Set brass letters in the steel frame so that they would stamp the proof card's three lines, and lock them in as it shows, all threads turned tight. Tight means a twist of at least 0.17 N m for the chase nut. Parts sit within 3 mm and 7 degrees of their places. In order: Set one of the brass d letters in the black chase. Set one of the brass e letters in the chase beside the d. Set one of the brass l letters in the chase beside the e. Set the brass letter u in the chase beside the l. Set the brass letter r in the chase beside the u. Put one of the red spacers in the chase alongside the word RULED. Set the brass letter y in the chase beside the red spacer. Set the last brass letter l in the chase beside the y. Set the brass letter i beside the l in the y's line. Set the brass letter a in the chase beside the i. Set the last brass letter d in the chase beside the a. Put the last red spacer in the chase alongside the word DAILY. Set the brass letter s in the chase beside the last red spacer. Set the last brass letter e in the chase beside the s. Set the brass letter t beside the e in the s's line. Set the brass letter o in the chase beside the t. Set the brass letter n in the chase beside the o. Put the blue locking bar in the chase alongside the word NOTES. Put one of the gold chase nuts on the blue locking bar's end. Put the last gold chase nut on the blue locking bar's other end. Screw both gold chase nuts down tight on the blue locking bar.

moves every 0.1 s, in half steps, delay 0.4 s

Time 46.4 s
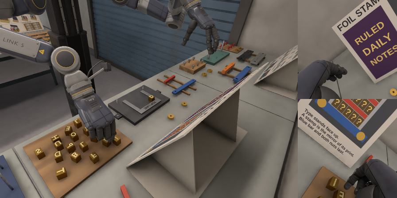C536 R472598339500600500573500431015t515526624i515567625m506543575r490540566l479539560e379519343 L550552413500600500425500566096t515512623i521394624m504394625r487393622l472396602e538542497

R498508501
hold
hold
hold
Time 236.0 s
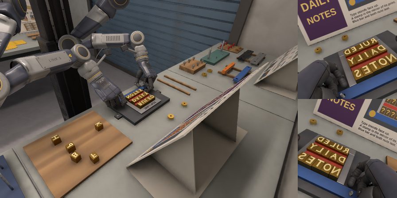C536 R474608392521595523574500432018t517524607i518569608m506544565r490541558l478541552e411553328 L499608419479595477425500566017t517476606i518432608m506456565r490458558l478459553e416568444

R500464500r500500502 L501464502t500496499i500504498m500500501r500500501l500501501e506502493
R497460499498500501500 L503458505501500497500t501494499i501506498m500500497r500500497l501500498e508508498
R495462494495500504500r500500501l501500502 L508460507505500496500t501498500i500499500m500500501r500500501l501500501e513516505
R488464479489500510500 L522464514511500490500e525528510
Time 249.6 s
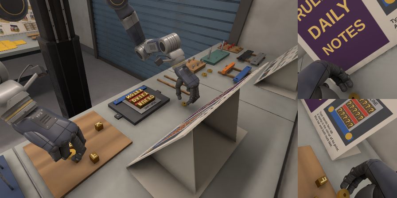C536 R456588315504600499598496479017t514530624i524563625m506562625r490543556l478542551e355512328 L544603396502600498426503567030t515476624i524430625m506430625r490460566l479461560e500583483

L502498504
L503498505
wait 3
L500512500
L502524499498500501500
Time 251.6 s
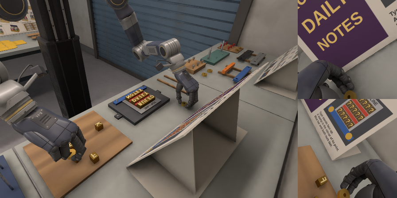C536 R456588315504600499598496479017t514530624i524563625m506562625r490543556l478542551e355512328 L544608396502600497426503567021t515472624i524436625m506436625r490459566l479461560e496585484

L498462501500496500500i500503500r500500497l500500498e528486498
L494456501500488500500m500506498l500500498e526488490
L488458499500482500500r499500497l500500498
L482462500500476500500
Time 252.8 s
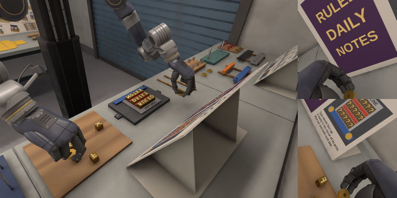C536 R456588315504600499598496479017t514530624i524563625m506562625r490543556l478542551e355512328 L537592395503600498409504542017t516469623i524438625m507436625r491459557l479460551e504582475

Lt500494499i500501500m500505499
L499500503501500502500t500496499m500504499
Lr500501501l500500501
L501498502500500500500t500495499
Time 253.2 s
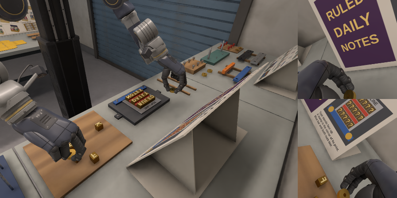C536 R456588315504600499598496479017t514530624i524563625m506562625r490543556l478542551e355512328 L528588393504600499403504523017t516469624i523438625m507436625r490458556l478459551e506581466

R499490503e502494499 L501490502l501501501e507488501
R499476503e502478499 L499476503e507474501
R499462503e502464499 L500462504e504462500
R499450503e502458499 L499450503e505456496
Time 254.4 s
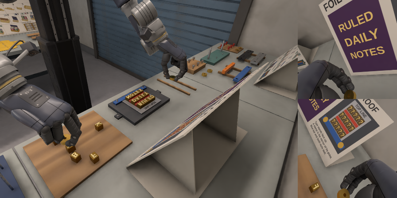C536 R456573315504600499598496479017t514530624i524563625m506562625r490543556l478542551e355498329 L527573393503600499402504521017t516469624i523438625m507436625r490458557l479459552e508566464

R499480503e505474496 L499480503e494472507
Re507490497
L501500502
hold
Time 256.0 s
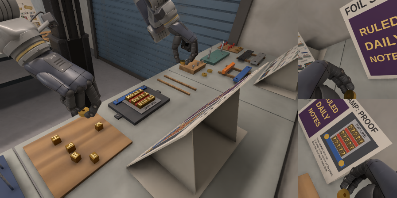C536 R468562328503600499598496479017t514530624i524563625m506562625r490543556l478542551e366485340 L539562406503600499402503521017t516469624i523438625m507436625r490458557l479459552e518554477

hold
hold
hold
hold
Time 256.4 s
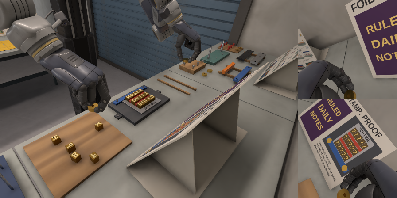C536 R469562329504600499598496479017t514530624i524563625m506562625r490543556l478542551e368486343 L540562407504600499402504521017t516469624i523438625m507436625r490458557l479459552e521554479

hold
hold
R500504518500486500500m499494498 L488504503
R503510543500468500500t502514496i499493497m499492496 L480510509500502500500t501492498i500502499m499506497
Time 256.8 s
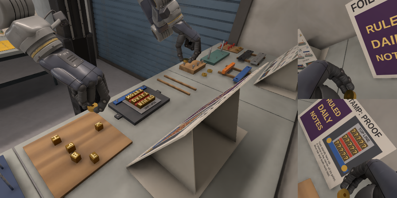C536 R470562330503600499598497479017t514530624i524563625m506562625r490543556l478542551e369485343 L541562408503600499402503521017t516469624i523438625m507436625r490458557l479459552e520554480

R504516560500450500500t502515496 L469514515t501491497m499507497
R504520569500434500500t502516496i499493498m500492497 L458518518500504500500t501490497i499503499r500499499l500499499
R503524572499422498500e523564492 L447526519500506500500
R502524570499416498500 L439532520500506500500t500491498
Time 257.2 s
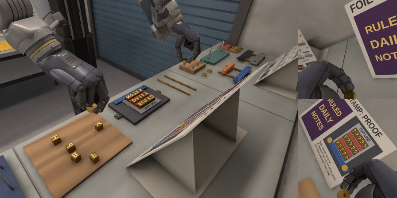C536 R469562331503600500598496483017t514530624i524563625m506561625r490543556l478542551e368487343 L539562407503600499402504521017t516469624i523438625m507436625r490458557l479459552e520554480

R504522569498414501500 L435534522500506500500e447524529
R505520566498412501500 L433534523500508500500e447522532
R504520564500412500500 L440532522500508500500e447518532
R504522564500414500500t500515495 L447528519500506500500e463510529
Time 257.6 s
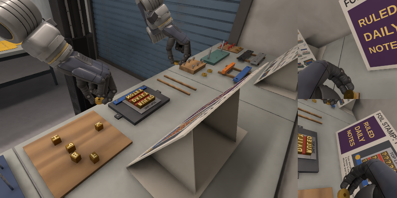C536 R470567345504600501596496529016t515531625i524563625m506561625r490543556l478542551e369499343 L531567410503600499403504524016t517468624i523438624m506436625r490457556l478458551e513558483

R504522564500414500500 L453528518501506502500
R504520564500412500500e601508481 L455530517501506502500t499491498
R505522562500412500500e609502486 L459532515500506500500
R505526562498414501500e611506496 L462532514t499489497m500507498
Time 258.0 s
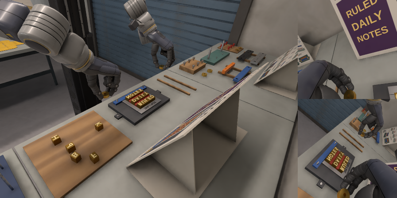C536 R471572359502600503558496582016t515531625i524563625m506561625r490543556l478542551e382507338 L517574414504600498405504530016t517468624i523438624m506436625r490457556l478458551e501563490

R503530563498418501500e610514508 L468532513501504502500t499488496i500504499m500508497
R501532562500422500500e607512516 L472532511503504501500t498491497i500503500m500506498
R502534555500430500500e596510521 L477532511502504499500
R502536546500440500500e585512526 L479530508500504500500
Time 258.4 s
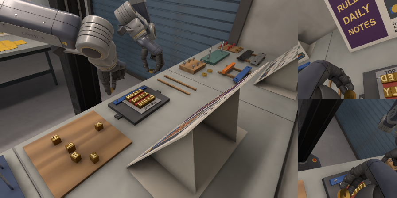C536 R472577372500600504495496600016t514531624i524563625m506561625r490543556l478542551e404509334 L507581417504600498406504534016t517469624i523438624m506436625r490457556l478458551e503562496

R501540535500448500500 L486532504
R499544527500456500500 L493532503
R499542516499468498500 L495526503
R498534505499482498500 L496520502500502500500
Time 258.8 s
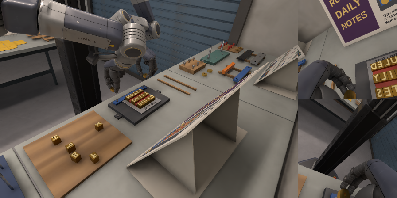C536 R473584385498600503440496580016t514531624i524563625m506561625r490543556l478542551e426512336 L501588419504600499407504536016t516469624i523438625m506436625r490457556l478458551e507560497

R498520501500492500500
L498502501
hold
hold
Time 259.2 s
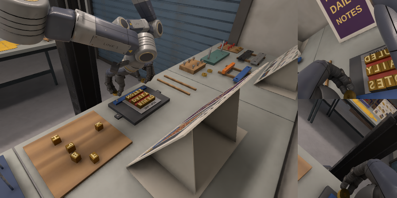C536 R473593391497600502417496556016t514531624i524563625m506561625r490543556l478542551e439516342 L499595420503600499407504537016t515469624i523438625m506436625r490457556l478458551e509559498

Ri499492498
R499498503m500491496
R500498504
hold
R499500503
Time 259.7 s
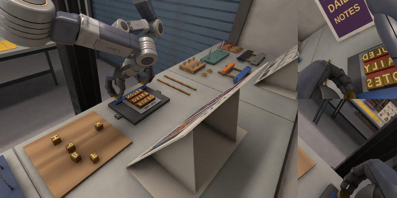C536 R473596391497600502415496553016t514531624i524563625m506561625r490543556l478542551e440517343 L499596420504600499408504538016t515469624i523438625m506436625r490457556l478458551e510558498

hold
hold
R500502500 L501504502
R500506500499500498500 L501506502
R499506503 L501508502
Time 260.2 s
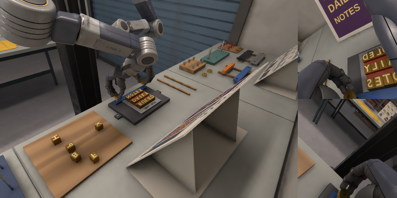C536 R473596391497600502415496553016t514531624i524562625m506561625r490543556l478542551e440517344 L499596420503600499408504538016t515469624i523438625m506436625r490457556l478458551e510558498

R497504504 L498506501
R498502501 L498504501
hold
R498500501
hold
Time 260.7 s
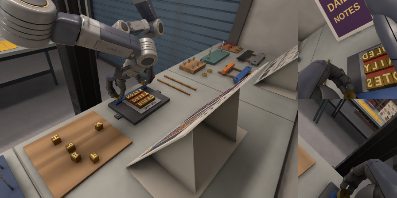C536 R474597391497600502415497553016t514531624i524562625m506561625r490543556l478542551e440518344 L499597420504600499408504538016t515469624i523438625m506436625r490457556l478458551e511558499

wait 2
L496500502
R499502503
L496502502
R498504501 L499504503
R498504501 L499504503t501491497
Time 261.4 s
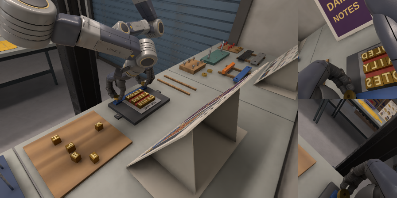C536 R473598391497600502415497553016t514531624i524562625m506561625r490543556l478542551e440518344 L499598420504600499408504538016t515469624i523438625m506436625r490457556l478458551e511558499

R498504501e507494501 L498504501
R500502500t502515496i498492497e505498502
Re503500501
L499500503
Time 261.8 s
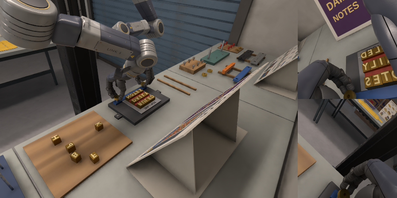C536 R473599391497600502415497553016t514531624i524562625m506561625r490543556l478542551e440519344 L499599420503600499408504538016t515469624i523438625m506436625r490457556l478458551e511558499

hold
R498500501t502515496i499493498m500493497 Lt499492498
R496504500t502514496i499494498 L498504501
R495508498500504500500t501513496m500494497 L499508503498502501500t498493498
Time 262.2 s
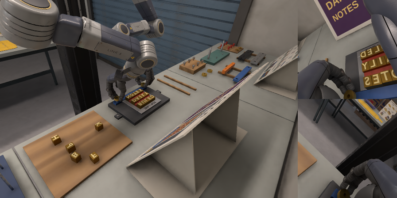C536 R474599391497600502415497553016t514530625i524562625m506560625r490543556l478542551e441518344 L499599420504600499408504538016t516468624i523438625m506436625r490457556l478458551e511558499

R496506497498520501500m500494498 L499506503498518501500
R496502497498542501500t502512497 L499502503500542500500
R496502497500574500500i499495498e427514477 L499502503502574499500t498491498i499503499e594426531
R496502497500602500500t504512497 L501502502502602499500
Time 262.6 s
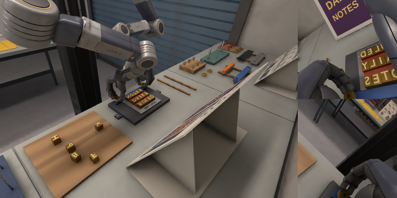C536 R473600391497600502415497553016t514530625i524562625m506560625r490543556l478542551e441518344 L499600420503600499408504538016t516469624i523438625m506436625r490457556l478458551e511558499

R496502497500614500500e373520479 L501502502500614500500t499490497i499503499
R497502499500618500500 L501502502500618500500
R496500497500618500500e366512502 L501502502501618502500t498490497e600326444
R495500498502616499500 L503500501501614502500
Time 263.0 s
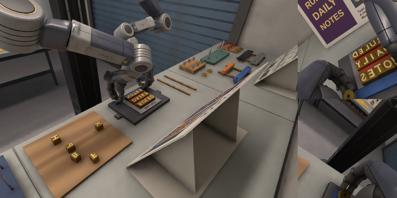C536 R473600391498600502436497577016t512530624i524561625m506561625r490543556l478542551e432521341 L499601420503600497424504564016t516469624i523438625m506437625r490457556l478458551e523549503

R496500500502602499500e402496513 L502500499498600501500
R496500500502586499500 L502500499498586501500
R496500502500578500500 L504500498498580501500
R495498504502576499500t504510498m500492497e425544551 L501500497500576500500e492448413
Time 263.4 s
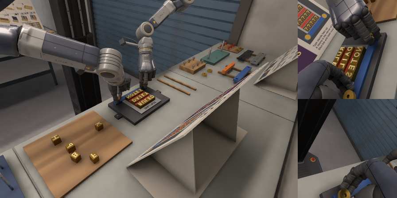C536 R473600391500600502516498599016t513531624i524562625m506561625r490543556l478542551e404524339 L499601421500600497499503600016t516469624i523439625m506437625r490457556l478458551e548516499

R495498504502574499500 L501500497500574500500
R497498504502574499500 L500500496500574500500
R497498504500568500500 L500500496500568500500e487496444
R499496503500562500500 L500500496500562500500e490514465
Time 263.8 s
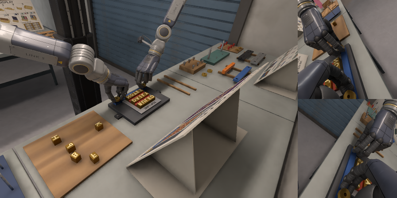C536 R473601391502600502575498566016t514531624i524563625m506561625r490543556l478542551e387524342 L499601421498600497562504578016t516470624i523439625m506438625r490457556l478458551e553493478

R499496503500558500500e483548586 L498500496500558500500t495489497m501503499e493526477
R499496503500558500500e502520537 L497498495500558500500e495530480
R499498503501556502500e525496477 L497500495500556500500e492534479
R497498504502554499500e546496443 L497500495498554501500e492536479
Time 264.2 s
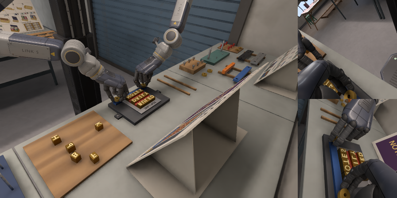C536 R473601391503600501598497519016t514531625i524563625m506562626r490543556l478542551e370542365 L499601421496600499593504535016t517470624i523439625m506438624r490457556l478458551e551488464

R500498504502554499500e556504449 L496500495497554499500e491538480
R500496504502554499500e556516478 L496500495499554498500e486532471
R500498504500564500500t502511497i499494499e557536513 L496500495500562500500e479528457
R502498504500588500500e581556539 L494500496500586500500e466524432
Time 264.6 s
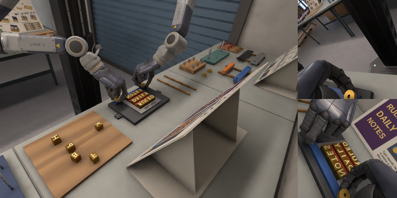C536 R473601391502600499597498476016t515530625i524562625m506561626r490543556l478542551e370548374 L500601421496600501600504493017t516470624i523438625m507437625r490457556l478458551e550494460

R500498504500590500500e584556546 L494500496500590500500
R498498505500552500500 L494500496500554500500
R497498504500516500500 L494500496
hold
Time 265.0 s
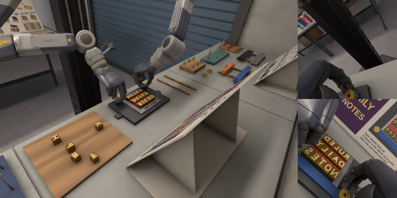C536 R473601391502600498579497438016t515530625i524562625m506561626r490543556l478542551e382551369 L500601421497600502588504453017t516469624i523438625m507437625r490457556l478458551e547500455

hold
R498492505494494496500t501507498i499497499m500496498e511494481 L496494497502494504500t498494499i500502500m499504499
R497488508490482494500t500501500i500499500m500499500e515478453 L499486498506482508500t500499500i500501500m500501500
R496486506495448494500t500498500i500501500m500501500 L499486498505448506500t500501500i500499500m500499500
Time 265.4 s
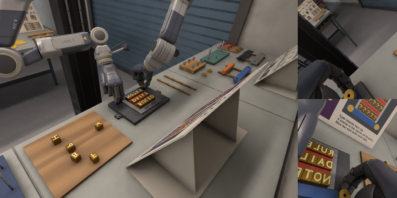C536 R473601391501600498547497412016t514530625i524562625m506561625r490543556l478542551e392558375 L500601420498600504562504421017t516469624i523437625m507436625r490457556l478458551e542501445

R497486504498416496500t500497500i500502500m500502500 L498488501501414502500t500502499i500498499m500498499
R495494503500400500500t500496500i500504500m500503499e481374376 L499494503500398500500t500504500i500496500m500496500
R496498502500396500500t500494500i500506500m500507500r500499502l500499502e486360391 L500498504500396500500t500505500i500495500m500496500r500501501l500500501
R496498502500396500500t500496500r500497504l500499503 L501498506500396500500m500497500r500502503l500502504
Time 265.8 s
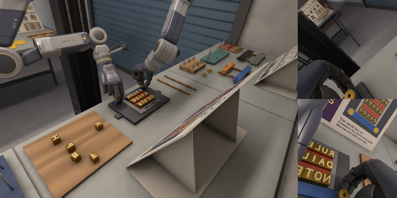C536 R473600391504600494552493415017t514530625i524563625m506562626r490543556l478542551e394556370 L500600420495600506566508425018t516469624i523437626m507435626r490457556l478458551e542502446

R496498500500396500500m500504500r500498506l501498506 L500498504498396501500t500503500r500501503l500501503
R496500497502396499500t501500500r500499504l501499503 L500500504498396501500r500501506l501502505
R498500496502396499500 L498500505498398501500m499500500r500501505l500500503
R498498496502398499500r500500502l500500502 L495498504498400501500r500500504l500500503
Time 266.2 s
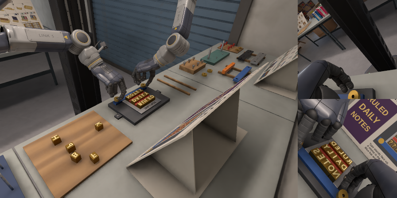C536 R473599391508600497594492468025t514526625i524566625m506566626r490543557l478542551e391531345 L500598420492600502599508486025t516473624i523433625m507432625r490457556l478458551e551502466

R500498496502402499500e597430498 L495496503498402501500r500500502l500500502
R500500496500418500500r500500502 L496498502500418500500r500500502e500500500
R498500496500438500500r500500502l500500502 L497500504499438498500e498528519
R499500498500448500500r500500502 L498502505501450497500l501500501e495544531
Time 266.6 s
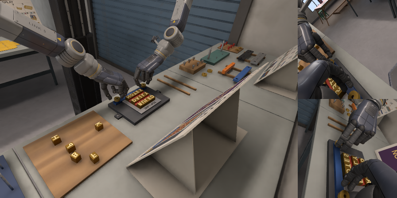C536 R472598391507600503590492544031t515524625i524569625m506570626r490540562l478540556e405501332 L500598420493600495580509560029t515475624i523431625m507431625r490459563l478460556e553498486

R500500500500448500500e545500510 L497500504501450497500r500501501
R501498502500432500500l501499501 L496500502500432500500l500501501
R501500502502412499500e544544513 L496500500500412500500l500501501e467614529
R502500499500400500500e541566516 L496498500499400498500e445642515
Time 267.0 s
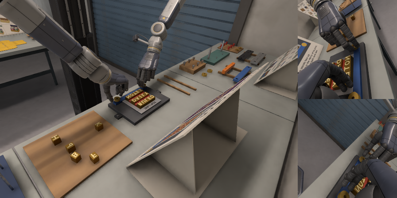C536 R473598391504600507548492588031t515524625i524569625m506570626r490540564l478540558e422490333 L500598420496600492530509595029t515475624i523431625m506431625r490459565l478460558e553498488

R499502494498398501500 L496500500501396497500e426652493
R499500498498396501500e587530543 L495500498501396497500e405648477
R501500502500398500500 L496500497499398498500
R501508502500424500500e567518543 L496508502501424497500
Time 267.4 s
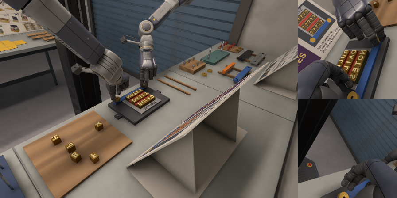C536 R473598391501600509497491600031t515524625i524569625m506570626r490540566l479539560e432493335 L499598420500600491480509598029t515475624i523431625m506431625r490460566l478461560e549515495

R499518503498456501500e541520531 L495518503501456497500
R499516503498482501500 L497516499499480498500
hold
R498500501500500500500
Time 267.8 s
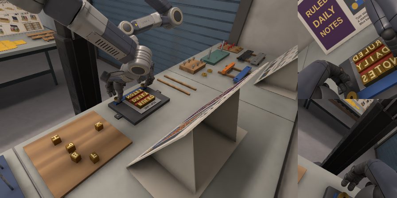C536 R473598391494600506428492569031t515524625i524569625m506570626r490540566l479539560e448501343 L499598420506600494417508556029t516475624i523431625m506431625r490460566l479461560e529546493

hold
Rt500504500i499497500m500497500 Lt499499500i500502500m500502500
R497500504500504500500t500513500i499489500m500489500 L500498500500502500500t499490500i500510500m500511500
R497500504500508500500t500506500i500495500m500495500 L500498500500506500500t500489500i500511500m500512500
